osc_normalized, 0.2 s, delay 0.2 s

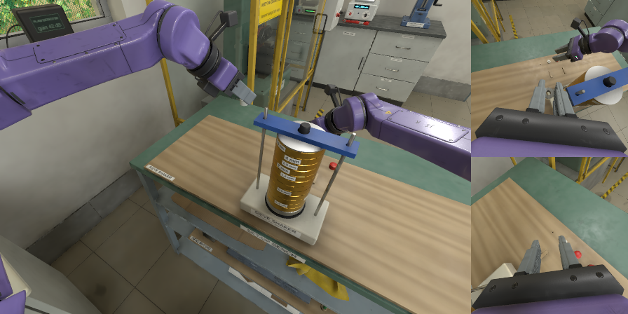R 716 -118 1014, 56 38 -74, 56 -83 0, 37. L 591 70 1192, 47 -53 -71, -75 -66 0, 20. Base. Camera 131 14 1434, 71 12 -69, 17 -99 0

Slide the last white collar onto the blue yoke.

[0.096, -0.024, -0.201, 0.007, -0.018, -0.079, 0.22, -0.027, -0.079, -0.005, 0.000, 0.001, 0.008, 1.00, 0.000, 0.000, 0.000]
